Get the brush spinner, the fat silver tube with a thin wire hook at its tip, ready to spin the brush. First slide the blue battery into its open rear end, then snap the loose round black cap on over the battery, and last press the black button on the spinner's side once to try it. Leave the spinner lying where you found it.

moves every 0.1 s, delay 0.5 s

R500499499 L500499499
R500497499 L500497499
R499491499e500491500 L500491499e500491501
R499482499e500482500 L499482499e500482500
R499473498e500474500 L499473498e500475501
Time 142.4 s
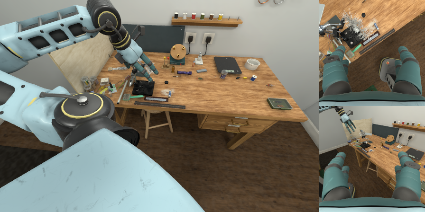C552 R610561290434523572574501567112t519434631i519566631m481566631r481434631e600585201 L481576358528591531575499434111t519566631i519434631m481434631r481566631e402538300

R500467498e501470501 L499466498e501472501
R500468498e501471501 L500468498e501473502
R500471499e500473501 L500471499e501474502
R500473499e500474501 L500474499e500474501
R499474499e500474501 L499474499e500474501
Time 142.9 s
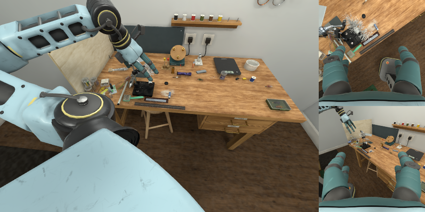C552 R610561291434523572574501567112t519434631i519566631m481566631r481434631e600584201 L481575358528591531575499434111t519566631i519434631m481434631r481566631e402538300

R499477499e499475500 L499477499e500473500
R499484498e498481499 L499483499e500477499
hold
hold
R500499499
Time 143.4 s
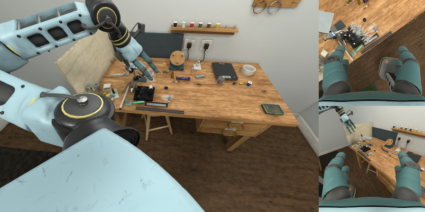C552 R610559290434523572574501567112t519434631i519566631m481566631r481434631e601584202 L481574358528591531575499434111t519566631i519434631m481434631r481566631e402538300

hold
L500499498
hold
L499500499500499500500t500494500i500506500m500506500r500494500
L495502502500494500500t500488500i500512500m500512500r500488500
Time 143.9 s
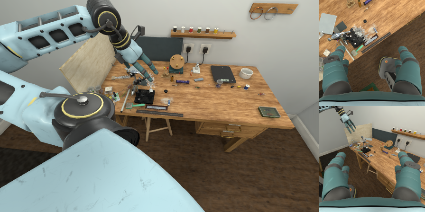C552 R610561290434523572574501567112t519434631i519566631m481566631r481434631e600585201 L481576358528591531575499434111t519566631i519434631m481434631r481566631e402538300

L489505507499488499500t500488500i500512500m500512500r500488500
L482509512499479499500t500489500i500511500m500511500r500489500
L475513516498472498500t500489500i500511500m500511500r500489500
L471515519498467498500t500489500i500511500m500511500r500489500
L470516521498465498500t500489500i500511500m500511500r500489500
L470516521498465499500t500489500i500511500m500511500r500489500e503493504
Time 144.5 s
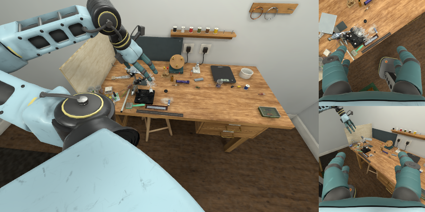C552 R610561290434523572574501567112t519434631i519566631m481566631r481434631e600585201 L481576358527591532577499437100t519558631i519441631m481441631r481559631e402538299

L470516521498465499500t500489500i500511500m500511500r500489500
L471515521497465498500t500489500i500511500m500511500r500489500
L472515520497465497500t500488500i500512500m500512500r500488500
L473514519497465495500t500495500i500511500m500511500r500489500
L474514517496466494500t500495500i500506500m500506500r500494500
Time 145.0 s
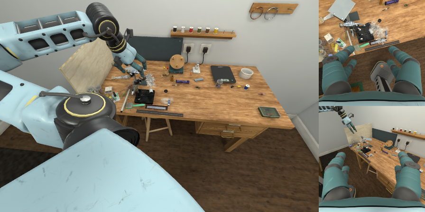C552 R610561290434523572574501567112t519434631i519566631m481566631r481434631e600584201 L470582366515592537596495474068t519541631i519457631m481457631r481543631e403534297

L476513515496466492500t500498499i500502499m500502499r500498499
L477511513495467490500t500493498i500507498m500507498r500493498
L479510512495467489500t500499500i500502500m500502500r500498500e500506506
L481509510495468487500
L482509509495469486500
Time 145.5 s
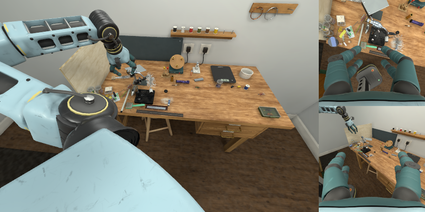C552 R610561290434523572574501567112t519434631i519566631m481566631r481434631e600585201 L458589375500593536596490525038t519527631i519472632m481472632r481528632e404532301

L484508507495470484500
L485507506495470483500
L486507505495470482500
L487508505496470482500
L488512506496470482500
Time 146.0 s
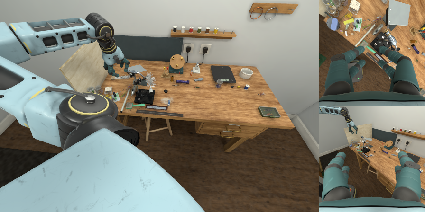C552 R610561290434523572574501567112t519434631i519566631m481566631r481434631e600585201 L449594381500596528571480567032t519524631i519476631m481476631r481524631e404534303

L489515507496470482500e497510498
L490519509496470483500e498511501
L491523511496470484500e499510503
L492527512497469484500e500510505
L493531514497469485500e501509507
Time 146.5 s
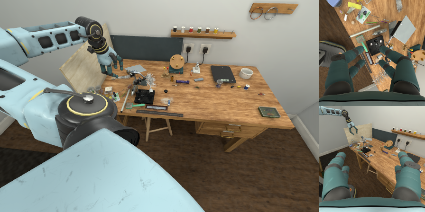C552 R610561290434523572574501567112t519434631i519566631m481566631r481434631e600585201 L443598384513596524530473592033t519524631i519475631m481475631r481525631e403536301

L494535515497468485500e502512511
L495538517497468486500
L495541518496468487500
L496543519496468487500
L497543518497469487500
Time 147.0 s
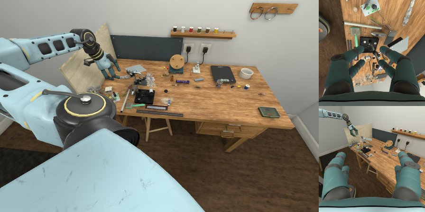C552 R610561290434523572574501567112t519434631i519566631m481566631r481434631e600584201 L439608389526593527481478596033t519524631i519475631m481475631r481525631e403540302

L497537515498473489500
L497528512498478492500
L498516507
hold
L500502499500498500500
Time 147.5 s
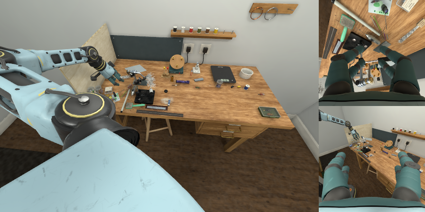C552 R610561290434523572574501567112t519434631i519566631m481566631r481434631e600585201 L438625397530589535437492577033t519524631i519475631m481475631r481525631e406545310

hold
hold
L500499499
hold
hold
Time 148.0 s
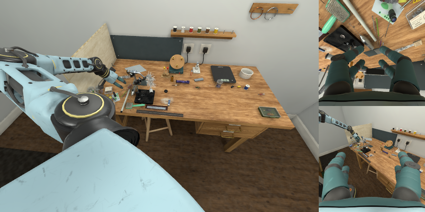C552 R610561290434523572574501567112t519434631i519566631m481566631r481434631e600585201 L437634401530587540420500560033t519524631i519475631m481475631r481525631e408547314

Le503493503
Le507485508
Le511480513
Le513479514
Le513481513
Le514482513
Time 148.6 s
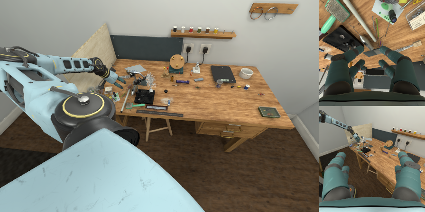C552 R610561290434523572574501567112t519434631i519566631m481566631r481434631e600585201 L437634401529587540420500559033t519524631i519475631m481475631r481525631e408547315

Le514484513
Le514485512
Le514486511
Le515487512
Le515488511
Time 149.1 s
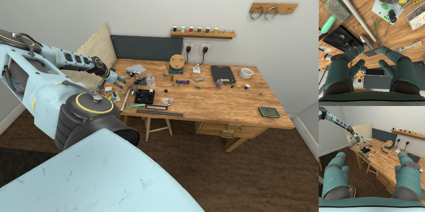C552 R610561290434523572574501567112t519434631i519566631m481566631r481434631e600584201 L437634401529587540420500559033t519524631i519475631m481475631r481525631e413538320

Le515490511
Le516490511
Le517490511
Le517491511
Le518492511
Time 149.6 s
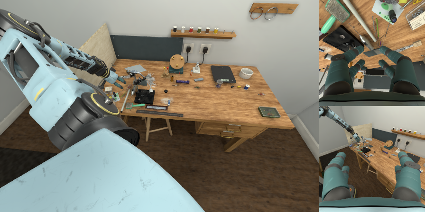C552 R610561290434523572574501567112t519434631i519566631m481566631r481434631e600585201 L437634401529587540420500559033t519524631i519475631m481475631r481525631e419532325

Le519493512
Le521494513
L500500499501499499500e522495513
L501503502502496496500
L503507506505493493500
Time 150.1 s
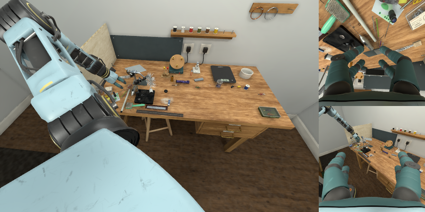C552 R610561290434523572574501567112t519434631i519566631m481566631r481434631e600585201 L437634401529587540420500559033t519524631i519475631m481475631r481525631e425528329

L505513512508488489500
L507518517511483485500
L509523519512480483500
L512525520513480482500
L515525521512480483500
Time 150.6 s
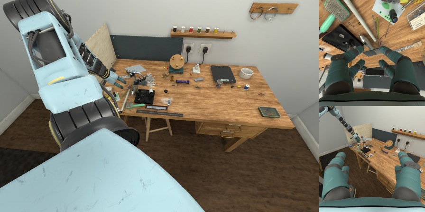C552 R610561290434523572574501567112t519434631i519566631m481566631r481434631e600585201 L437635402531585542418501557033t519524631i519475631m481475631r481525631e431528333

L517523522512481485500
L520520521509484489500
L521516519507488494500
L519511515504492497500
L516507511
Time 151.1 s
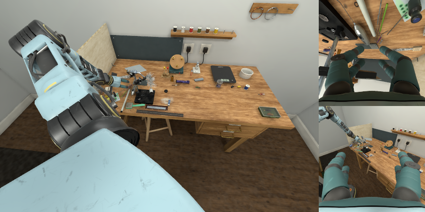C552 R610561290434523572574501567112t519434631i519566631m481566631r481434631e600585201 L441644411535569564408515535033t519524631i519475631m481475631r481525631e422544331

L510504505501497499500
hold
hold
hold
hold
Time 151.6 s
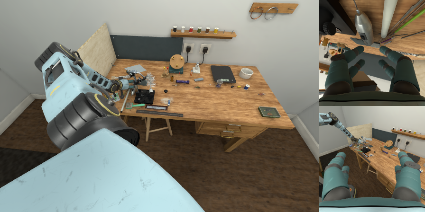C552 R610561290434523572574501567112t519434631i519566631m481566631r481434631e600585201 L449651419530559575405522521033t519524631i519475631m481475631r481525631e425556334

hold
hold
L500498499
L500497499
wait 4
L500500499
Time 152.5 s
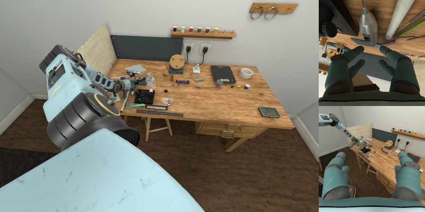C552 R610561290434523572574501567112t519434631i519566631m481566631r481434631e600585201 L450651420529559576404522520033t519524631i519475631m481475631r481525631e425557334

L501502499499499501500
L502504500498499501500
L503506500496498501500
L503507501496498501500
L503507501496497501500
L502507501496497502500
L502507501496498501500
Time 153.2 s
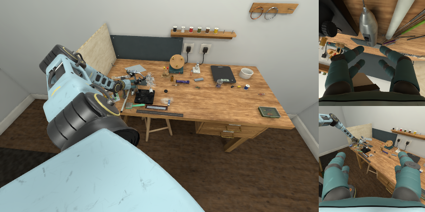C552 R610561290434523572574501567112t519434631i519566631m481566631r481434631e600585201 L450652420528559575404522519033t519524631i519475631m481475631r481525631e426557334

L502506500496498501500
L502505500
hold
hold
hold
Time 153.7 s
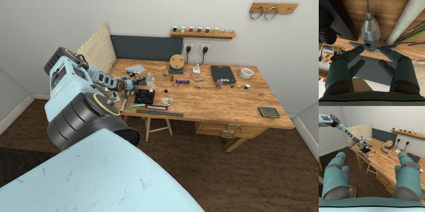C552 R610561290434523572574501567112t519434631i519566631m481566631r481434631e600585201 L451655421525564572403521514033t519524631i519475631m481475631r481525631e427559335

Lt500495500i500506500m500506500r500494500
hold
Lt500495500i500506500m500506500r500494500
L500499499500500500500t500495500i500506500m500506500r500494500
Lt500495498i500509497m500508497r500492497
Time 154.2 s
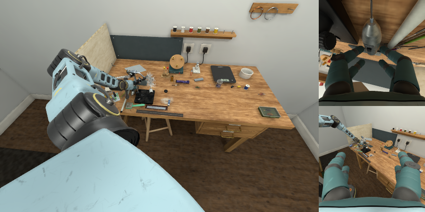C552 R610561290434523572574501567112t519434631i519566631m481566631r481434631e600585201 L452657421523566571403521513033t518524631i519475631m481475631r481525631e427560335

Lt500486494i500522490m500520491r500480491
Lt500484493i500525488m500521489r500479489
Lt500491497i500515494m500508497r500492497
Lm500501500r500499500
hold
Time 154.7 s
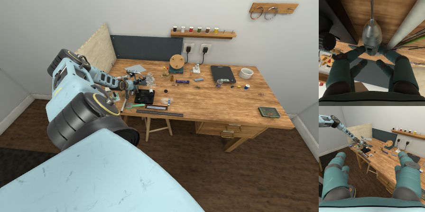C552 R610561290434523572574501567112t519434631i519566631m481566631r481434631e600585201 L452657421523566571403521513023t518519632i519480632m481484631r481516631e428560335

hold
R499502499499500502500t500512500i500488500m500488500r500512500 L499496498
R498504500498500504500 L497493498
R496507501496500507500t500511500i500489500m500489500r500511500 L490488496500499500500
R495509501494500509500t500510499i500490499m500490499r500510499 L481484494
R495511501493500510500t500511500i500490500m500490500r500510500 L472478491504502498500
R495512501493500510500t500511500i500489500m500489500r500511500 L467472490508507495500
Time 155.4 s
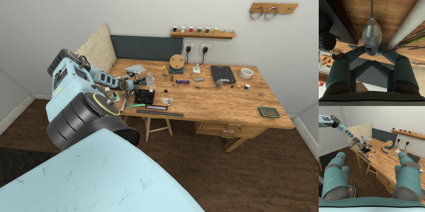C552 R610561290434523572574501567112t519434631i519566631m481566631r481434631e600585201 L452657421523566571403521513021t518518631i519481631m481493627r481507627e428560335

R495512501493499511500t500512500i500489500m500489500r500511500 L469465488514513490500
R495512502493499511500t500511500i500489500m500489500r500511500 L474458487518518487500t500490496i500517493m500504498r500496498
R495512502493500511500t500512500i500489500m500489500r500511500 L478454486520522484500t500488496i500520492m500507497r500493497
R494512502493500511500t500512500i500489500m500489500r500511500 L481451486521523484500t500486495i500523490m500509495r500491495
R494512502493500511500t500505500i500489500m500489500r500511500 L485445488521524484500t500484493i500526487m500512493r500488493
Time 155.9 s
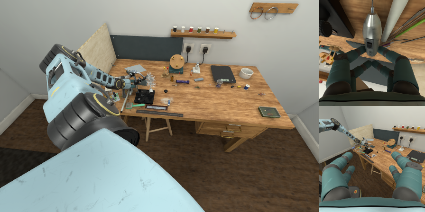C552 R608565291432521570573514567078t519454631i519548631m481548631r481452631e599586201 L445651419524565572403521513021t518518631i519481631m481493627r481507627e424553333

R494512502493500511500t500505500i500495500m500495500r500505500 L491438491520524485500t500482493i500529486m500514492r500486492
R495513502492500511500t500502500i500495500m500495500r500505500 L506432497514521488500t500481492i500530485m500515491r500485491
R495512502493499511500t500506498i500494498m500494498r500506498 L521430503505518493500i500530484m500516491r500484491
R495512502493499511500t500501499i500498499m500498499r500502499 L538432511496512500500
R495512501493499511500i500499500m500499500r500501500 L550435516489507506500
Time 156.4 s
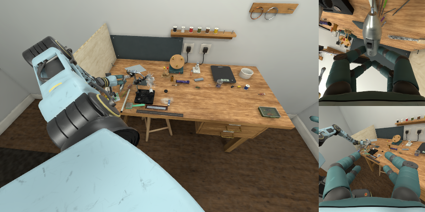C552 R607569293429517568570531565049t519469631i519534632m481534632r481466632e598588202 L436635415550541576414530541020t518518630i519481631m481494627r481506627e422550331

R495513502493500510500t500498501 L557439519484504510500
R495512502493500510500 L560441520482503511500e522448497
R495512502492500511500 L562443518481502511500
R495512502492500511500 L566446515481502510500
R495512502493500511500 L570453506481502508500
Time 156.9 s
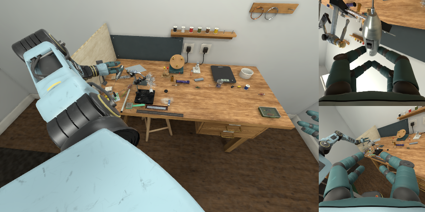C552 R604575294426512566562550561034t519476630i519526630m481526630r481474631e596590203 L442606415575524562434534567019t518518630i519482631m481495626r481505626e421538328

R494512501493500511500 L574461495481503505500
R494512501493499511500 L575473481482503501500e546469501
R494512501493499511500 L573484468483503498500e532476496
R494512502493500511500 L568496457486502494500e510484491
R494512502493500510500 L563505450488501491500e492493490
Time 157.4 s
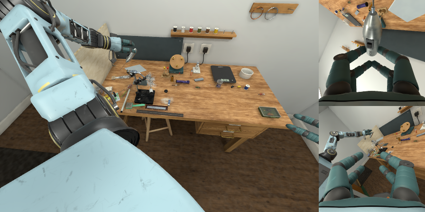C552 R602580296424507565552565554036t519474631i519526631m481526631r481474631e594593204 L467583423571550549431541559019t518518630i519482631m481495626r481505626e434517329

R493512502493500510500 L559510445490501489500
R493512502493500511500 L557513443490501488500
R494512502493500511500 L556515441490501487500
R495512502492500511500 L556515441491501487500
R495512502492500511500 L556516441491501487500
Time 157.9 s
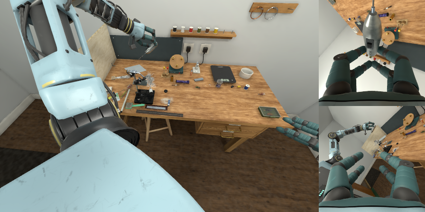C552 R599586297423501564540578547036t519474631i519526631m481526631r481474631e591595204 L497576413573560533432555549019t518518630i519482631m481495626r481505626e444507327

R494512502493499511500 L556516441491501488500
R494512502493499511500 L556516440490501488500
R494512502493500511500 L556515440490501488500
R494512502493500511500 L556516440490501487500
R495512502493500510500 L556515440491501487500
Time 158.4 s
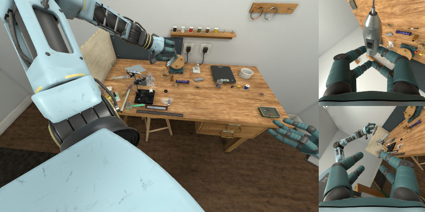C552 R597591299423496564527588538036t519474631i519526631m481526631r481474631e589597205 L521582390582551525443571541019t518518630i519482631m481495626r481505626e435512326

R494512501493500511500 L555516440491501487500
R494512501493500511500 L556516440491501488500
R494512501493499511500 L556516439491501488500
R495512502492499511500 L557515438491501488500
R495512502492499511500 L557515438491501488500
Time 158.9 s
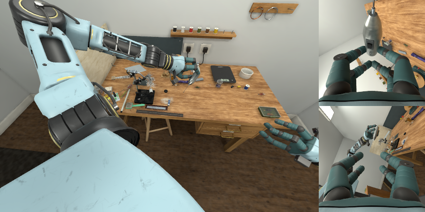C552 R595596300424490564512595529036t519474631i519526631m481526631r481474631e587599206 L545590366590539518457585531019t518518630i519482631m481495626r481505626e428543335

R494512502493500510500 L556515440491501488500
R495510501494500509500 L548513448492501490500
R496508501496500507500 L538510457493501492500
R497504500497500504500 L524505472496501495500
hold
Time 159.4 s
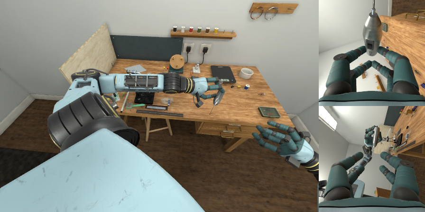C552 R593601301425485564496598518036t519474631i519526631m481526631r481474631e585601207 L568597343596525514472594520019t518518630i519482631m481495626r481505626e441589330

Lt501484493i499527487m500512493r500488493
Lt501490497i499518493m500504499r500496499
Lt500493498i499514495m500499500r500501500
Lt500492498i499514495m500501500r500499500
Li499514495m500501499r500499499
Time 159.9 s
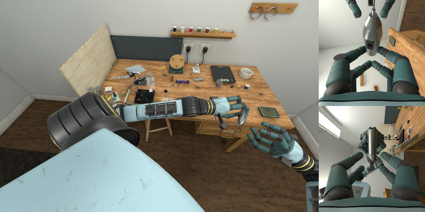C552 R591605303427482566485598511036t519474631i519526631m481526631r481474631e583602208 L585602326598515511484598511019t518518630i519482631m481495626r481505626e455607318

Lt500491497i499514495
R499499498 L499500499
hold
R499499498
hold
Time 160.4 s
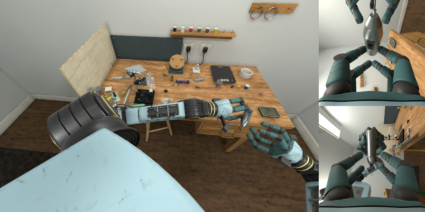C552 R591605303427482566485598510036t519474631i519526631m481526631r481474631e583602208 L585602325598514511485598510021t519519631i519482631m481493627r481507627e456607318

hold
R492498506501496499500t500503499i500495499m500495499r500505499 Lt500490497i499514495m500503499r500497499
R485497514502493499500t500506499i500490498m500490498r500510498 Li499514495
R481496518502491499500t500502499i500496499m500496499r500504499
R481496518502492499500t500499500i500502500m500502500r500498500
R483496514t500497501
